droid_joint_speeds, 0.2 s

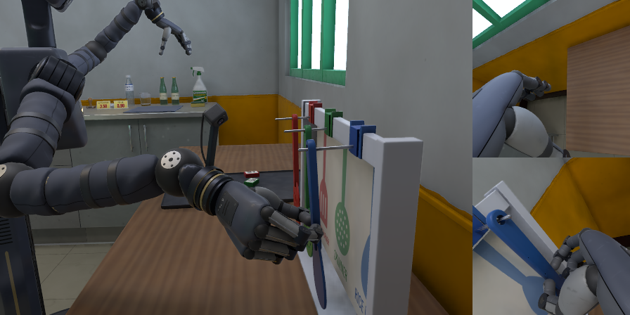R joints 147 128 -125 84 9 -38 128, 338 -867 174, 85 -41 -34, -44 -90 1, 5, tips 17 31 107, 19 60 107, 7 44 68, -10 42 60, -21 40 55. L joints 120 57 -77 94 87 -97 37, 527 307 438, 0 0 -100, -100 0 0, 96, tips 15 12 123, 21 -106 124, 4 -106 125, -13 -107 122, -28 -104 102. Torso joints 646. Base. Camera 59 -1209 377, 42 87 -24, 90 -44 -3

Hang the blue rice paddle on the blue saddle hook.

[0.17, -0.14, -0.18, -0.21, -0.04, 0.05, 0.06, 0.97, 0.000, 0.000, 0.000, 0.000, 0.000, 0.000, 0.000, 0.000, 0.000, 0.000, 0.000, 0.000, 0.000, 0.000, 0.000, 0.00, 0.00, 0.00, 0.01, 0.00, 0.00, 0.00, 0.00, 0.000, 0.000, 0.000, 0.000, 0.000, 0.000, 0.000, 0.000, 0.000, 0.000, 0.000, 0.000, 0.000, 0.000, 0.000, 0.000, 0.000, 0.000, 0.00]
